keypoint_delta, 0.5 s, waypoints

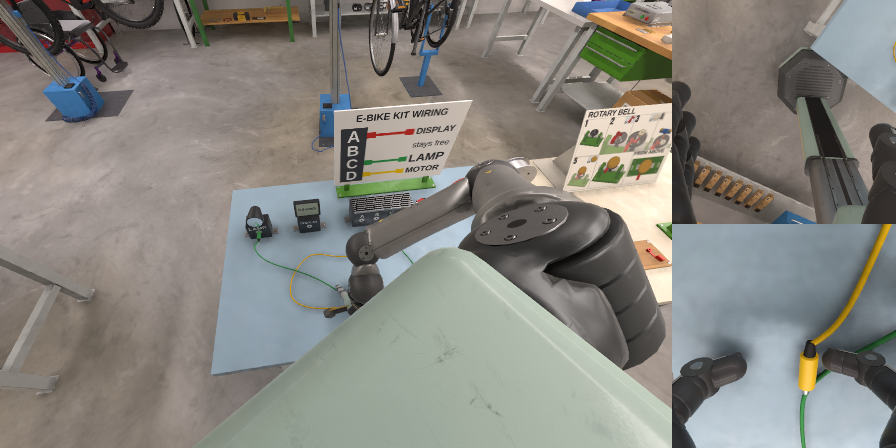R 65 758 219, 0 100 0, -35 0 94, 52, tips 0 -35 132, 23 102 130, 0 34 133, -23 102 130. L -400 245 28, 0 100 0, 78 0 62, 126, tips 0 76 145, 23 -74 147, 0 -74 147, -23 -74 147. Base. Head -38 54. Camera 762, 0 81 59, 100 0 0

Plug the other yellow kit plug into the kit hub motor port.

R501501500496499509503499489t500505498i500501499m500494498r500500500 L500500500501500499501500499 B500500500
